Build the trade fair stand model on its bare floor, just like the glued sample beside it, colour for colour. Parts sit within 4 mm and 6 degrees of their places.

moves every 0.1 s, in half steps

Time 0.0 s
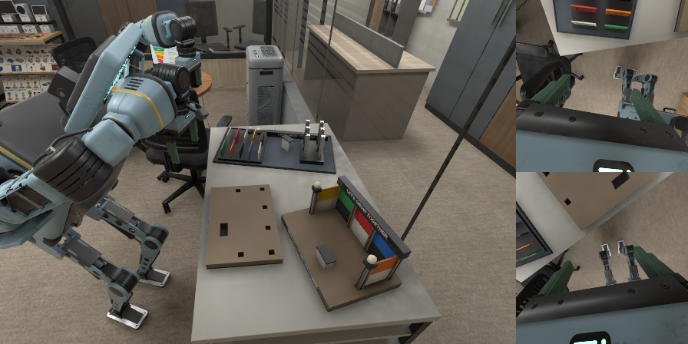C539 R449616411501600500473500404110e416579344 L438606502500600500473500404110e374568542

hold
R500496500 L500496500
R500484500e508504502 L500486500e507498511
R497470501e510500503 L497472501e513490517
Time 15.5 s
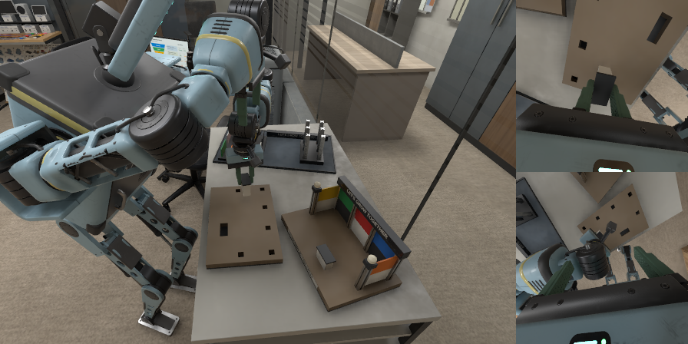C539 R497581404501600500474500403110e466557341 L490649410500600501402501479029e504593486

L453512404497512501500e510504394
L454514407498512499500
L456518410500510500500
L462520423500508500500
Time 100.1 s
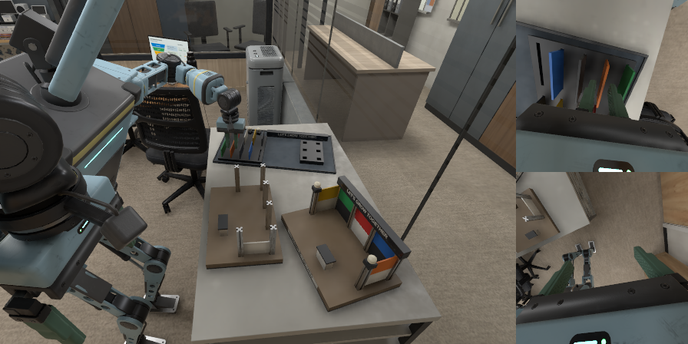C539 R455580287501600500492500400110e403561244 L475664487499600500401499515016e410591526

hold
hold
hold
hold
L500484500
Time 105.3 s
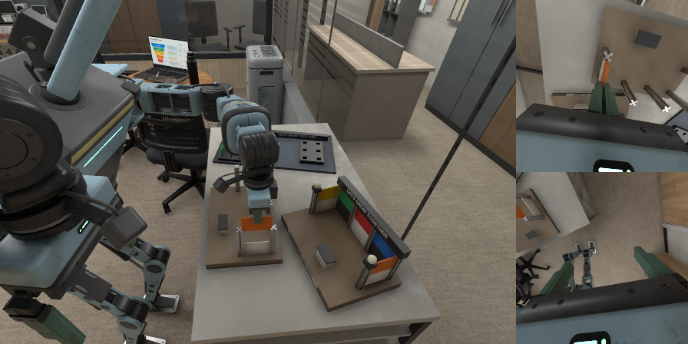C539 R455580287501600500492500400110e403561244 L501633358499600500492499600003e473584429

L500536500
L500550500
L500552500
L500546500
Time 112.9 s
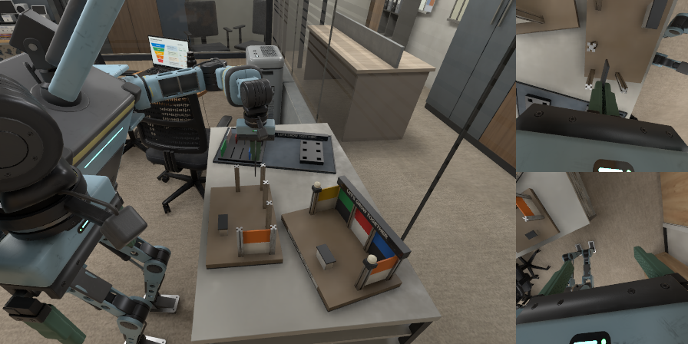C539 R455580287501600500492500400110e403561244 L500628417499600501400499501003e464584484

L524482398498494499500
L526486399498494499500
L523492400500494500500
L523490400498494499500
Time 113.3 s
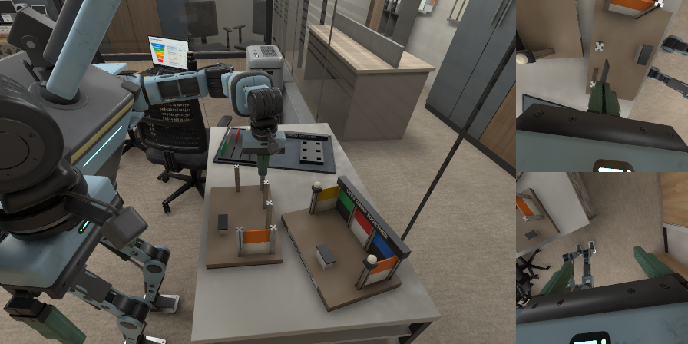C539 R455580287501600500492500400110e403561244 L506625392499600501400499496003e472581463

L524496402499494497500
L523502408e507492406
L519508423498496499500e504492416
L516514439498496499500
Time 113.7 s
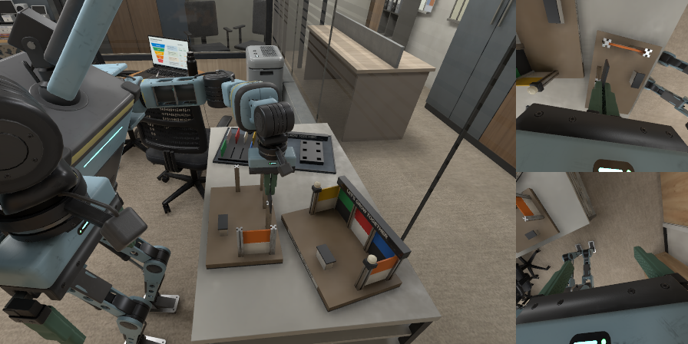C539 R455580287501600500492500400110e403561244 L510626375499600501400499493003e474580443

L510518464
L504522481
hold
L501504498
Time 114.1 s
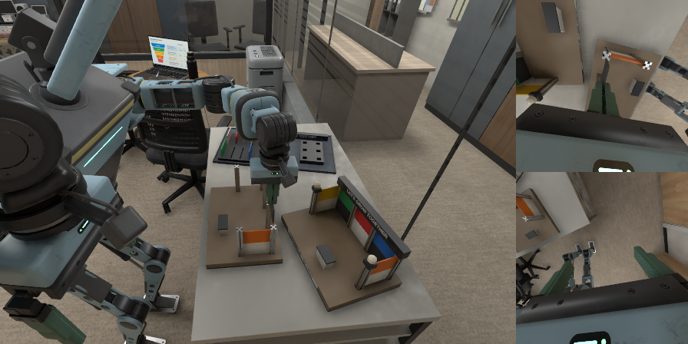C539 R455580287501600500492500400110e403561244 L511629370499600500400499492003e474582437

hold
hold
L499506502
L499512502499500502500
L501514503
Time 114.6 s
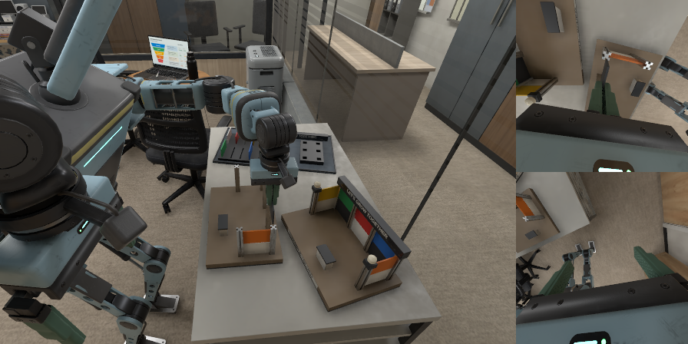C539 R455580287501600500492500400110e403561244 L511630370499600500400499492003e474582438

L502510501
L500508500
L498508499
L500508500
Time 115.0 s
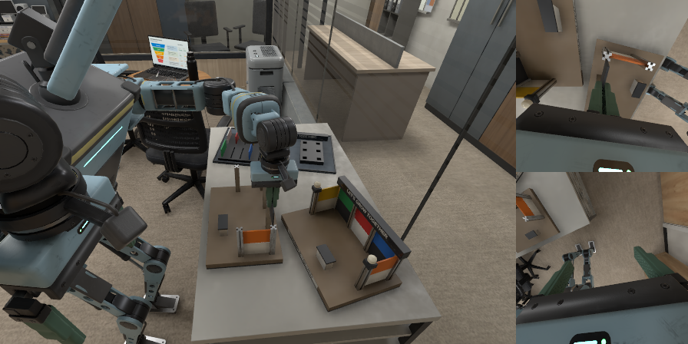C539 R455580287501600500492500400110e403561244 L511632370499600500400499492003e474584438

L500508500
L500506500
hold
hold
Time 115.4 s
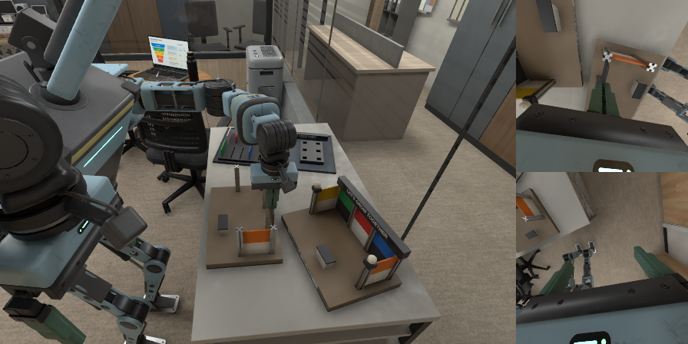C539 R455580287501600500492500400110e403561244 L511633370499600499400499492003e474584438

L500516500
L500536500
L500552500
L500556500
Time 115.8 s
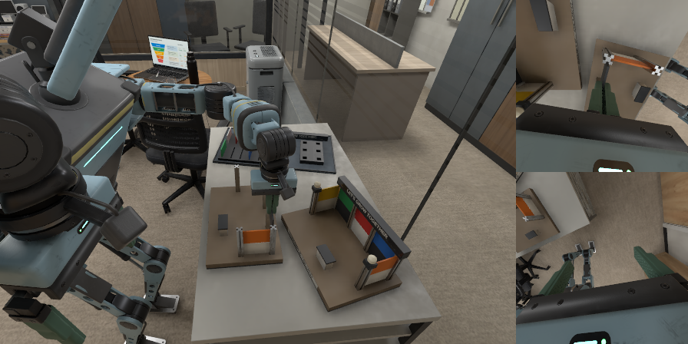C539 R455580287501600500492500400110e403561244 L511640370499600500400499492003e474588438

L500560500
L500560500e499526502
L500560500e498524499
L500556500
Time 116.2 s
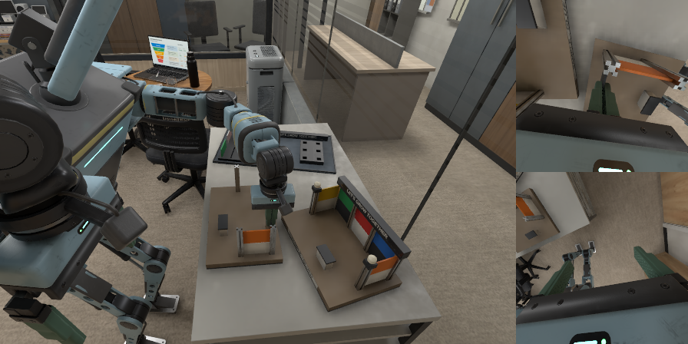C539 R455580287501600500492500400110e403561244 L511653370499600500400499492003e474594438

L500544500
L499532502
L500514500
L500504500
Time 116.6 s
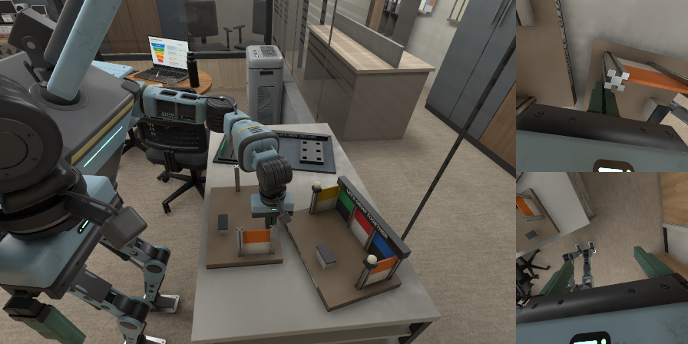C539 R455580287501600500492500400110e403561244 L511660370499600500400499492003e473598438

hold
hold
L500504500500500500517
hold
hold
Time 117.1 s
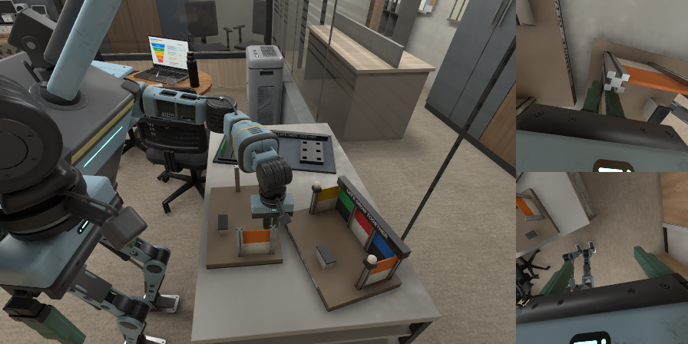C539 R455580287501600500492500400110e403561244 L511660370499600500400499492020e473598437

hold
L500492500
L500478500
L500456500
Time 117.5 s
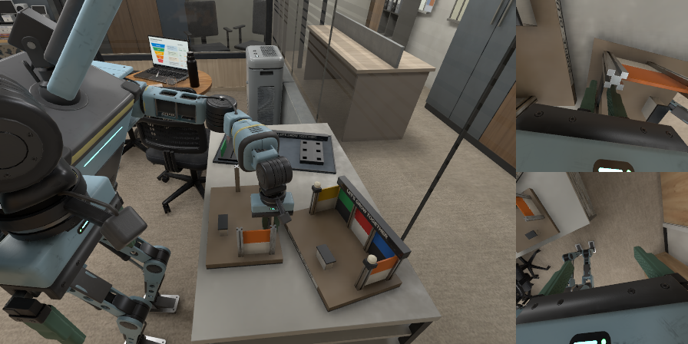C539 R455580287501600500492500400110e403561244 L511658370499600500400499492020e473597438

L500436500500500500503
L498420503
L497416512e502452515
L495424532500502500500e503456534
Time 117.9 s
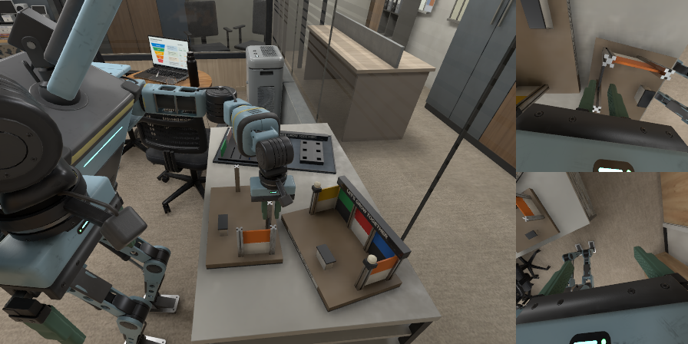C539 R455580287501600500492500400110e403561244 L511642371499600500400499492023e474589440

L492438560e501468564
L487458583499504502500e498480585
L484472596499506502500
L484486600502506501500
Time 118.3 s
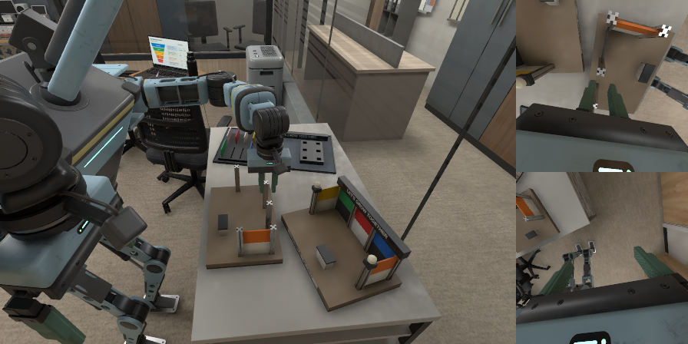C539 R455580287501600500492500400110e403561244 L508632387499600499400499495023e473584457

L485498603502506501500
L485504603502506501500
L485510603500506500500e466504594
L485514603500506500500
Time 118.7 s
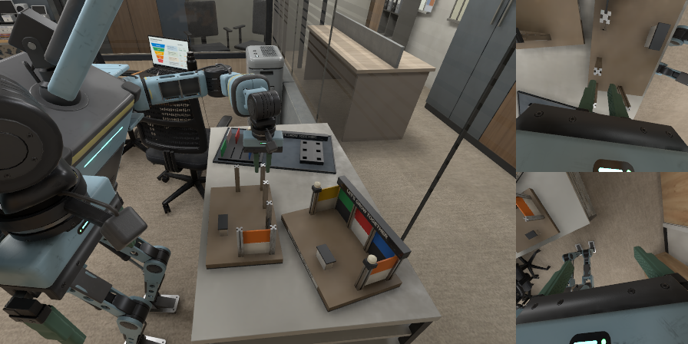C539 R455580287501600500492500400110e403561244 L505633410500600500400500500023e468585477

L485514603502506501500
L484518600501506503500
L485520598499506502500
L486524601500506500500e445506572
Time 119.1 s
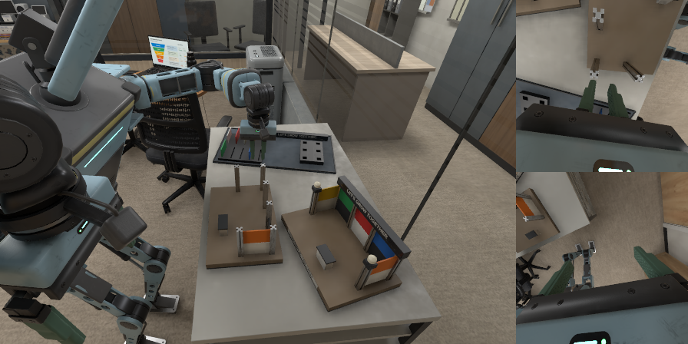C539 R455580287501600500492500400110e403561244 L502636431499600499400499504023e458588495

L486526601501506498500
L485526598502506501500
L486530597502506501500
L486532597500504500500
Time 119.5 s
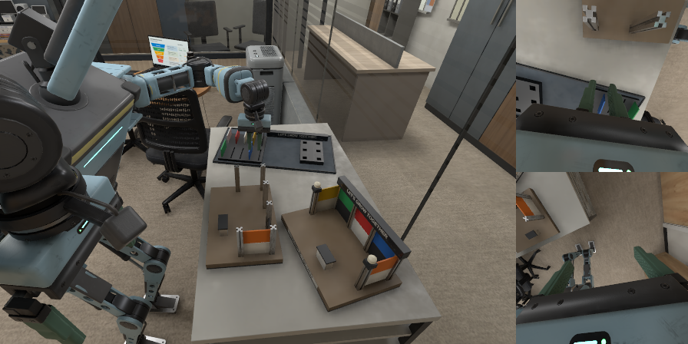C539 R455580287501600500492500400110e403561244 L499642453499600500400499509023e445590508

L485534598500504500500
L487534595500506500500
L488538589500506500500
L490538578
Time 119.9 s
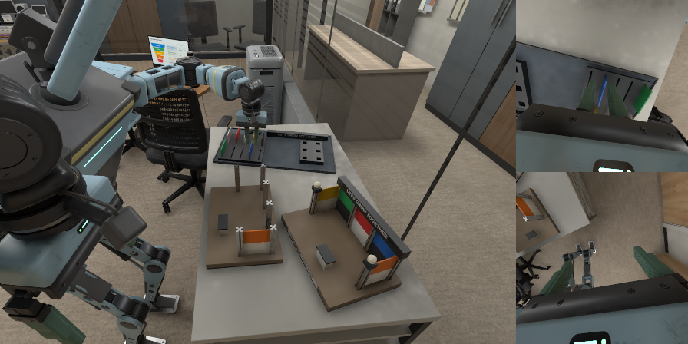C539 R455580287501600500492500400110e403561244 L496650473499600500401499513023e432592517

L491534562503502499500e465498519
L492530544503502499500
L496524526500502500500
L499518513
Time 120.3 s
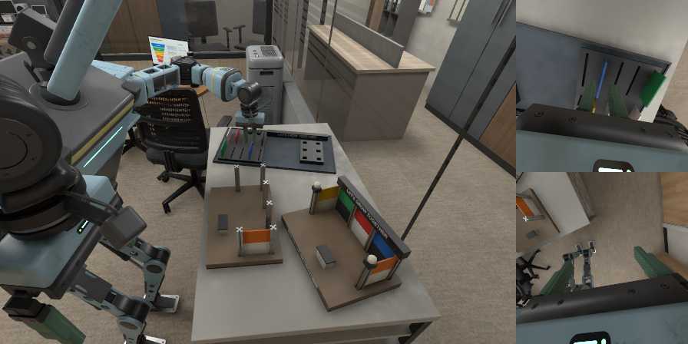C539 R455580287501600500492500400110e403561244 L494656483499600501401499514023e427592520

hold
hold
hold
L501514498
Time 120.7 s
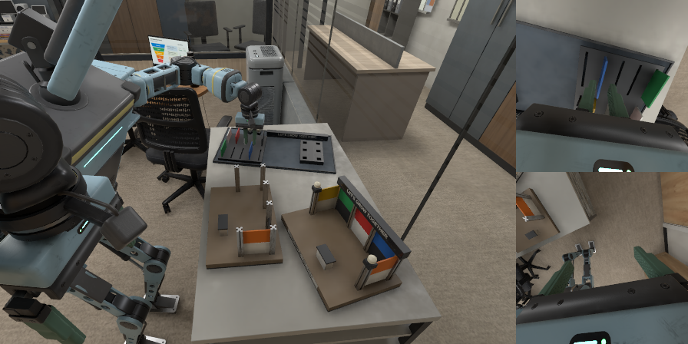C539 R455580287501600500492500400110e403561244 L494657484499600500401499514023e427592520

L501528498
L500534500
L500528500
hold
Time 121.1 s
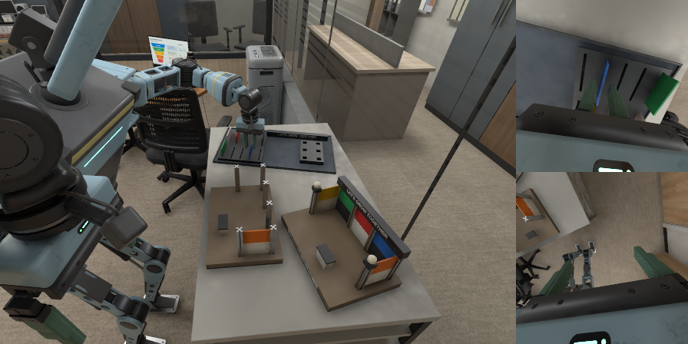C539 R455580287501600500492500400110e403561244 L495663484499600500401499514023e427594520

L500504500
hold
L500502500500500500477
hold
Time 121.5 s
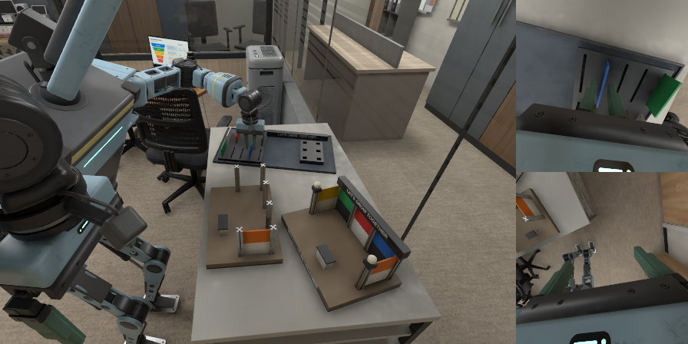C539 R455580287501600500492500400110e403561244 L495664484499600500401499514013e427594520

hold
hold
hold
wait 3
L500484500
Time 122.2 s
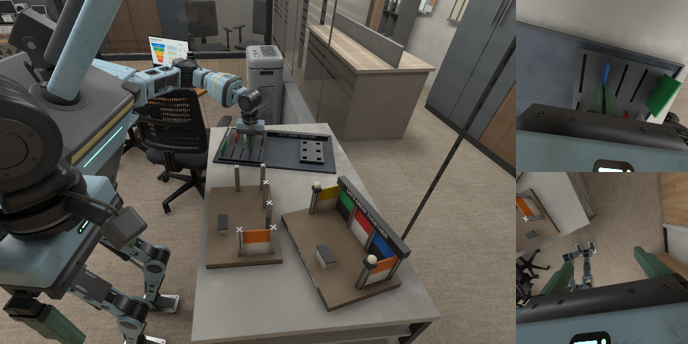C539 R455580287501600500492500400110e403561244 L495664484499600500401499514003e427594520

L498464499
L500442496
L500426488
L504418467500498500500
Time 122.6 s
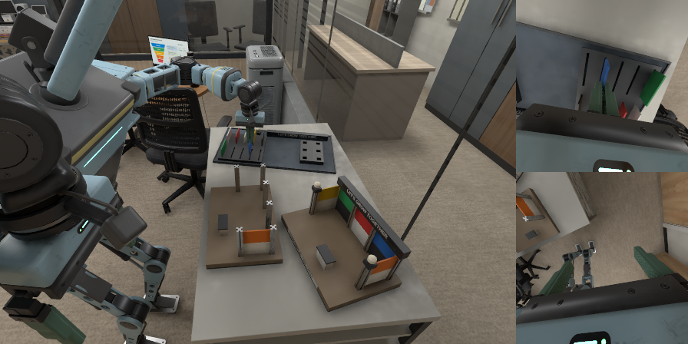C539 R455580287501600500492500400110e403561244 L495653483499600500401499514003e427592520

L508420444e534480483
L512430426502496501500e548478475
L512440414500494500500
L512452407499494502500
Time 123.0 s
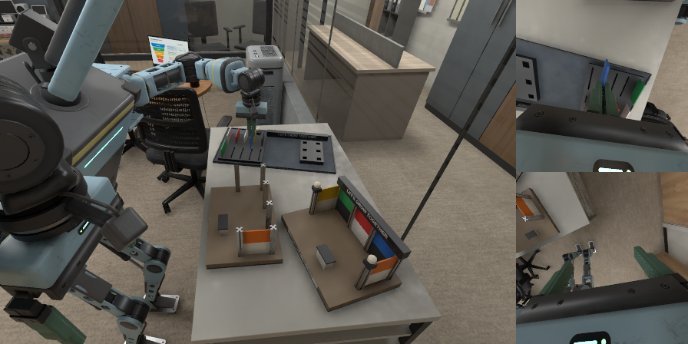C539 R455580287501600500492500400110e403562244 L497639471499600501401499512003e436588515

L514456403499494502500
L516466400500494500500
L515470397500496500500
L515472397500496500500e562482437
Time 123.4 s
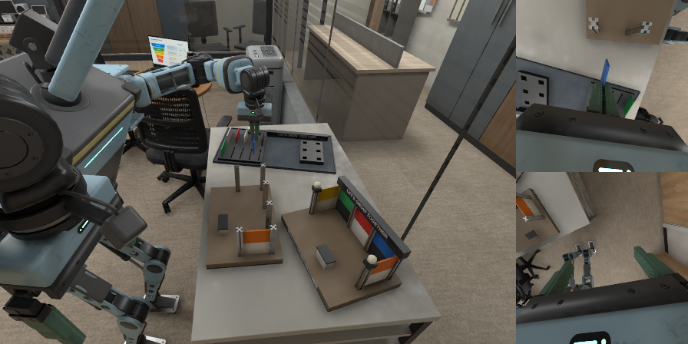C539 R455580287501600500492500400110e403561244 L500629447499600501400499507003e450586504

L515474397498494499500e555478435
L515480397498494499500
L515484397500494500500
L516486395500494500500
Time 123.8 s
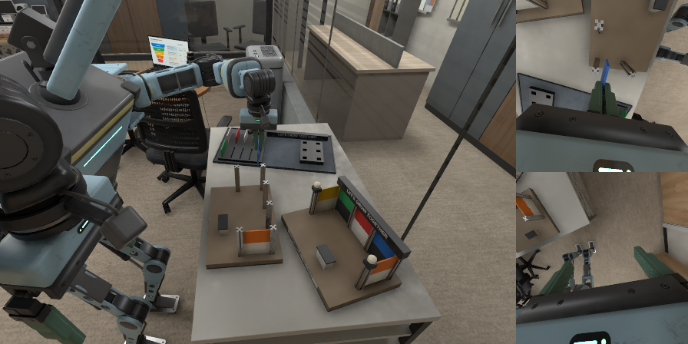C539 R455580287501600500492500400110e403561244 L503625424499600500400499503003e462582488

L516486395500494500500
L516490395500494500500e538486411
L515494394498494499500e534486406
L515498394499494497500e526490406
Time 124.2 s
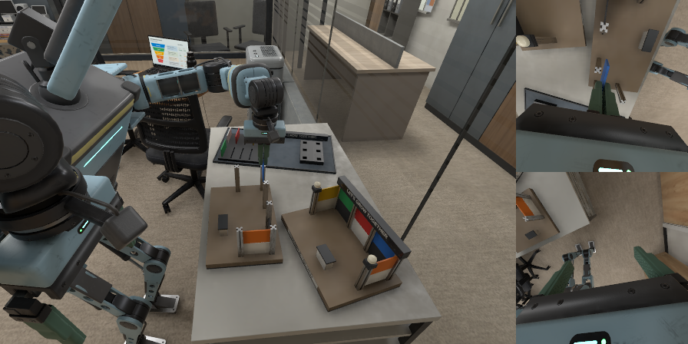C539 R455580287501600500492500400110e403561244 L506622401499600500400499498003e470580469

L516502395499494497500
L517506398498494499500
L514512403500494500500
L512520418500496500500
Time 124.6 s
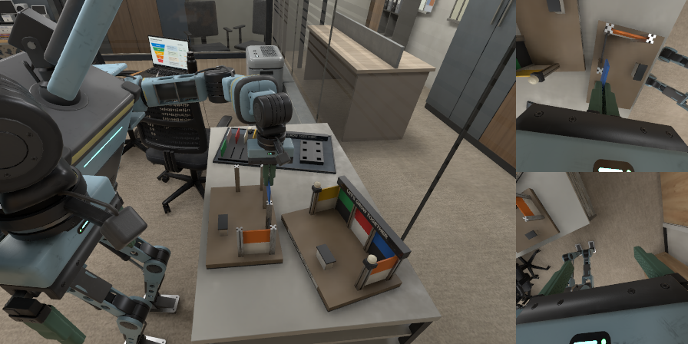C539 R455580287501600500492500400110e403561244 L509623382499600500400499494003e474579447

L509524438498496499500
L507524465
L503522483
L501514494
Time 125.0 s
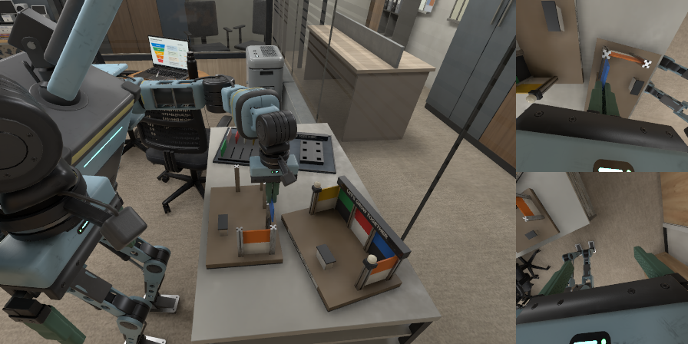C539 R455580287501600500492500400110e403561244 L511629370499600500400499492003e474582438

hold
hold
L502504501
L502508504
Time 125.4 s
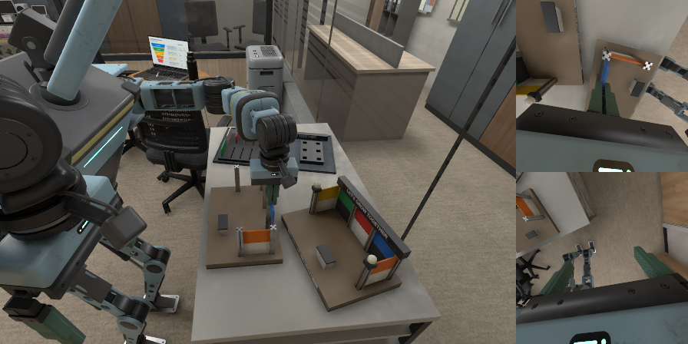C539 R455580287501600500492500400110e403561244 L511630370499600500400499492003e474583438

L502510504
L502508501e500496500
L500508500
L498508499
